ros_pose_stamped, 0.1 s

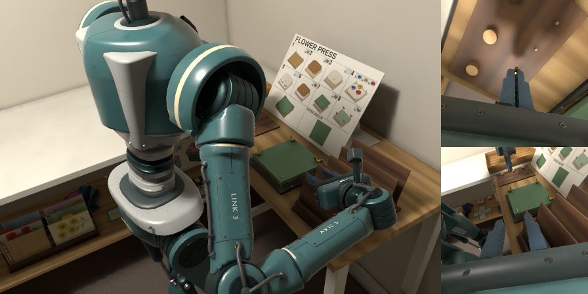R 267 -277 184, 31 87 -38, 94 -33 1, 32. L 424 197 63, 0 -1 -100, 18 -98 1, 2. Base. Camera -291 -699 793, 45 66 -60, 79 -61 -9
right_pose: {position: {x: 0.2669, y: -0.2774, z: 0.1839}, orientation: {x: -0.674, y: -0.483, z: -0.458, w: 0.319}}
right_gripper: {position: 0.0317}
left_pose: {position: {x: 0.4243, y: 0.1965, z: 0.0626}, orientation: {x: 0.996, y: 0.092, z: -0.001, w: 0.003}}
left_gripper: {position: 0.0020}
base: {forward: 0.0000, left: 0.0000, turn_left: 0.000}

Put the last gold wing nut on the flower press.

right_pose: {position: {x: 0.2670, y: -0.2778, z: 0.1837}, orientation: {x: -0.674, y: -0.483, z: -0.458, w: 0.319}}
left_pose: {position: {x: 0.4064, y: 0.1450, z: 0.0826}, orientation: {x: 0.989, y: 0.148, z: -0.005, w: 0.004}}
left_gripper: {position: 0.0000}
base: {forward: -0.0001, left: 0.0001, turn_left: 0.000}
